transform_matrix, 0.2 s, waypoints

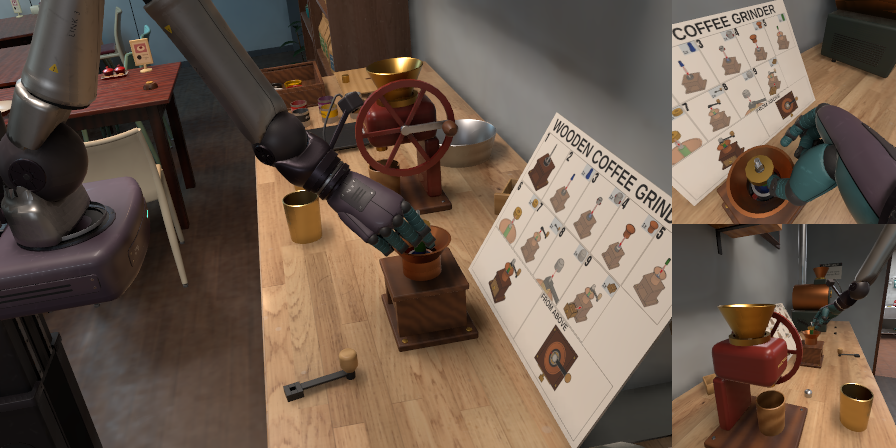R 555 -87 1079, 53 25 -81, 43 -91 0, 25, tips 13 19 124, 15 73 125, 6 43 74, -10 40 66, -21 39 59. Base. Camera 389 -912 1555, 6 88 -47, 98 -13 -12
matrix: 0.733 0.425 0.531 0.555 0.344 -0.905 0.251 -0.087 0.587 -0.002 -0.810 1.079; gripper: 0.025; thumb: 0.013 0.019 0.124; index: 0.015 0.073 0.125; middle: 0.006 0.043 0.074; ring: -0.010 0.040 0.066; little: -0.021 0.039 0.059
base: 0.000 0.000 0.000

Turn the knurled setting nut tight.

matrix: 0.733 0.423 0.533 0.566 0.341 -0.906 0.250 -0.075 0.589 -0.001 -0.808 1.080; gripper: 0.020; thumb: 0.017 0.023 0.124; middle: 0.006 0.044 0.075; little: -0.021 0.039 0.060
